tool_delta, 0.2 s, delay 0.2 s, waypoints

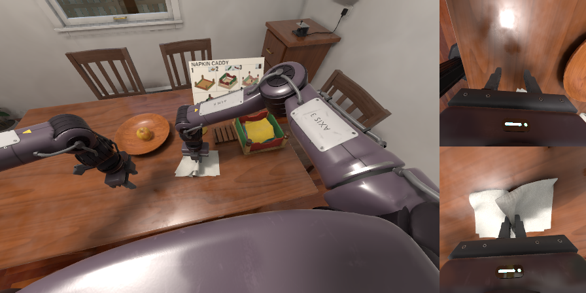R -101 624 340, 0 100 0, 100 0 -4, 9. L -337 547 212, 0 100 0, -21 0 98, 49. Base. Head -12 56. Camera 665, 0 83 56, 100 0 0

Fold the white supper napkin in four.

R500500486501500500492 L501499500500500501500 B500500500
